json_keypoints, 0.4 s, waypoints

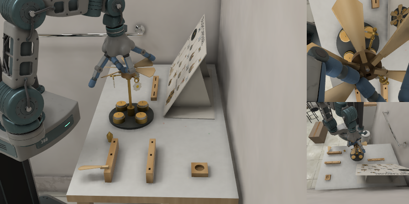R 307 271 186, 4 9 -100, 92 -40 0, 0, tips 0 -10 126, 126 0 135, 0 10 126, -123 0 138. Base. Camera 1058 -693 803, -47 72 -52, 85 53 -3
{"arm": {"points": [301.7, 260.6, 305.8, 297.3, 275.3, 186.3, 315.9, 267.2, 186.4], "thumb": [0.0, -9.7, 125.5], "index": [126.3, 0.0, 135.5], "middle": [0.0, 9.7, 125.6], "ring": [-122.8, 0.0, 138.3]}, "base": [0.0, 0.0, 0.000]}

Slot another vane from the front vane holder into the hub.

{"arm": {"points": [294.2, 265.1, 304.5, 294.0, 280.5, 185.1, 309.3, 267.7, 185.1], "thumb": [0.0, -1.3, 117.7], "index": [126.3, 0.0, 135.6], "middle": [0.0, -3.6, 111.7], "ring": [-126.8, 0.0, 134.4]}, "base": [0.1, 0.1, 0.000]}
